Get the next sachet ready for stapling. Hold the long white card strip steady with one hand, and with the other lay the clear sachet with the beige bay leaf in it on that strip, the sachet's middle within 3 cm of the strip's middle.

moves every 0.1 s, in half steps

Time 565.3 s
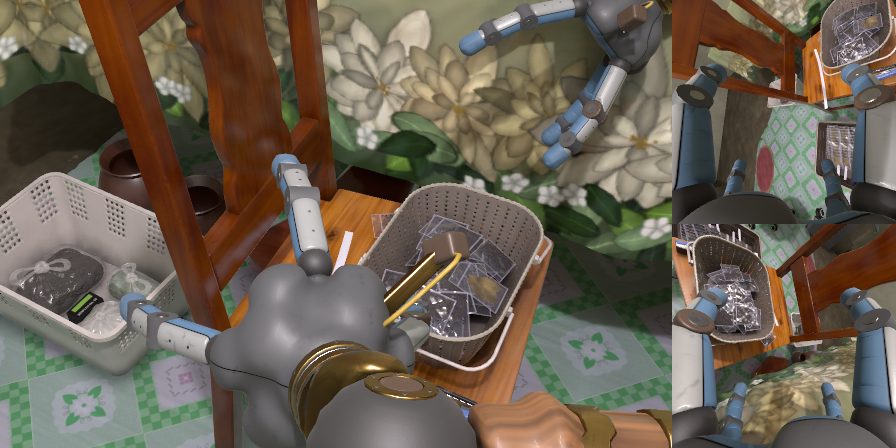C544 R552647459423562486473488596196t500390679i609500679m500609679r391500679e677592394 L487628358474553581596521517196t500610679i610500679m500390679r390500679e609596303

R502498499t500501500i498500500m500498500r502500500 L502498499
Rt500504501i492500502m500492502r508500502
Rt500514505i484500505m500484505r516500505
Rt500514504i484500504m500484504r516500504
Rt500510502i484500503m500484503r516500503
Rt500506501i484500503m500484503r516500503
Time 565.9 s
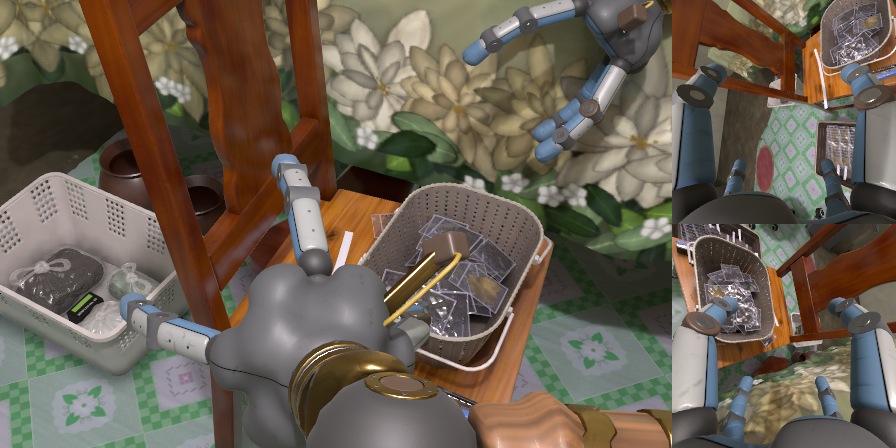C544 R552647459423562486473488596166t500406683i591500684m500591684r409500684e677592394 L487628358474553581596521517196t500610679i610500679m500390679r390500679e609596303

Rt500506501i484500502m500484502r516500502
Rt500507500i484500501m500484501r516500501
Rt500506500i484500501m500484501r516500501
Rt500506500i484500500m500484500r516500500
Rt500508499i484500499m500484499r516500499
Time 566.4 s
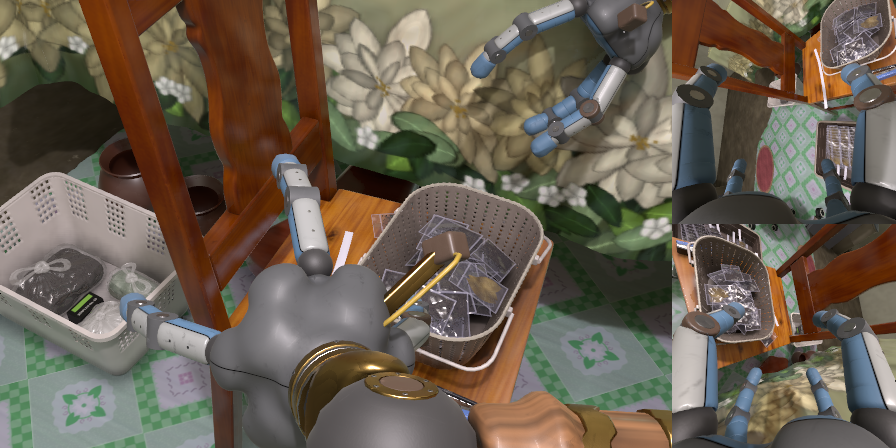C544 R552647459423562486473488596131t500415684i566500686m500566686r434500686e677592394 L487628358474553581596521517196t500610679i610500679m500390679r390500679e609596303

Rt500508499i484500499m500485499r516500499
Rt500509498i484500498m500487499r516500498
Rt500509497i484500497m500488499r516500497
Rt500509497i485500496m500489499r512500497
Rt500508498i485500496m500489499r509500497
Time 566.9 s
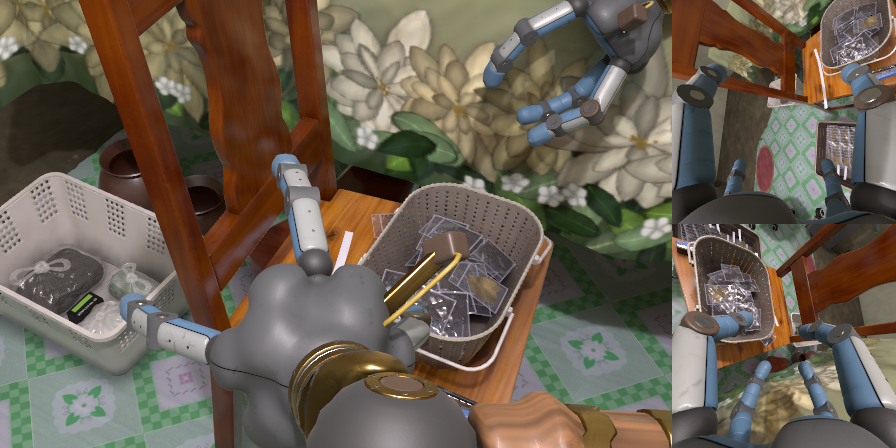C544 R552647459423562486473488596098t500429681i543500683m500547684r456500683e677592394 L487628358474553581596521517196t500610679i610500679m500390679r390500679e609596303

Ri485500495m500489499r506500497
R502498499t500502499i486500494m500489498r505500497
Ri486500493m500488497
Ri486500493m500488497
Ri487500493m500489497
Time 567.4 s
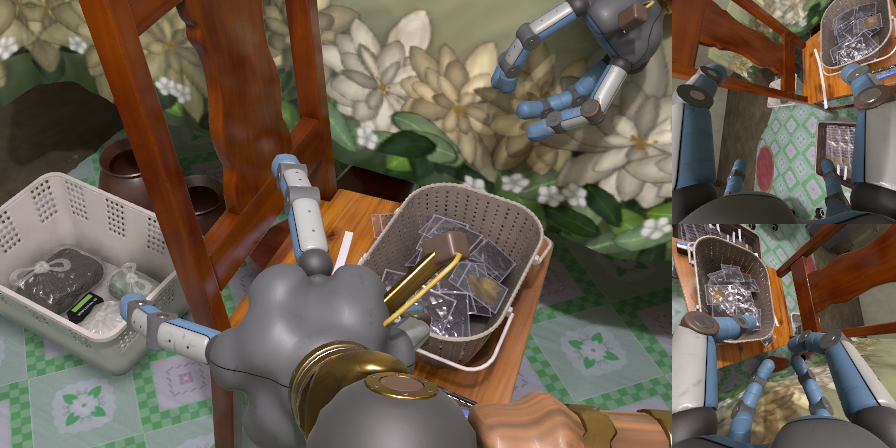C544 R552646459423562486473488596073t500435679i519500673m500528681r465500679e677592393 L487628358474553581596521517196t500610679i610500679m500390679r390500679e609596303

R500500496501500497500i487500492m500492498 L501500502t500497500i496500500m500504500r504500500
R493508481502502487500i488500491 L500508507499500498500t500495500i495500500m500505500r505500500
R484514465503506477500i488500491 L497516511498498497500t500495500i495500500m500505500r505500500
R481514460504508472500i489500490 L497522515496496498500t500496500i495500500m500505500r505500500
R481512460505506469500i489500490 L498524520495496496500t500497500i495500500m500505500r505500500
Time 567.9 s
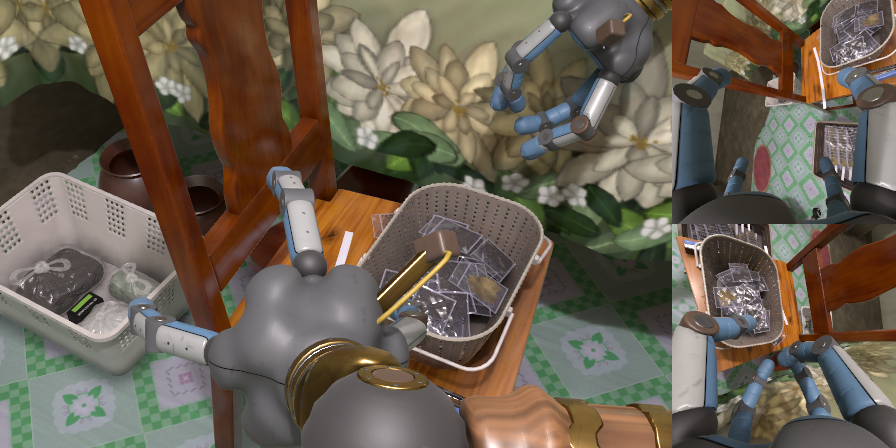C544 R549650453432573490475490596065t500435679i500500660m500520679r465500679e676592393 L486631360474555579596519518187t500604679i603500679m500397679r397500679e608596303

R483512463504506467500i490500490 L496528521494496494500t500497500i496500500m500504500r504500500
R483512466504508467500i490500489 L495532524493496492500t500497500i496500500m500504500r504500500
R483512466504508467500i491500489 L496536528492494491500t500497500i496500500m500504500r504500500
R484512468504506467500i491500489 L495538531492494491500t500497500i496500500m500504500r504500500
R485512467504506467500i492500488 L494538529490492492500t500497500i496500500m500504500r504500500
